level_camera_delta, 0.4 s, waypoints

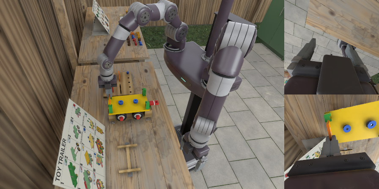R -166 732 765, 0 100 1, 99 0 16, 5. L 220 712 378, 0 100 0, -41 0 91, 94. Base. Camera 1693, 2 69 72, 100 -3 0

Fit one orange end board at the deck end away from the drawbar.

R500505500500499500495 L500500500500500500501 B500500500
